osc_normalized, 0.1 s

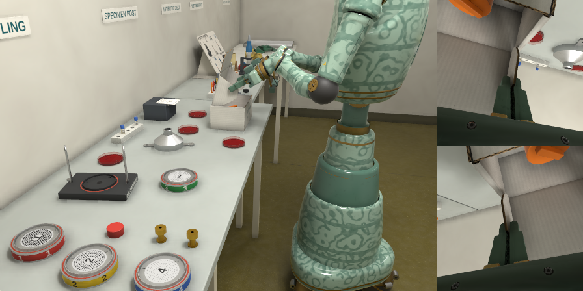R 475 -97 173, 86 -4 -50, 5 100 2, 2. L 477 72 174, 86 4 -51, -6 100 -2, 2. Base. Camera 197 1453 523, 22 -90 -39, -97 -23 -1

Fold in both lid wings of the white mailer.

[-0.033, -0.001, -0.051, 0.001, -0.138, 0.000, 0.95, -0.033, 0.000, -0.050, 0.004, -0.138, 0.000, 0.94, 0.000, 0.000, 0.000]
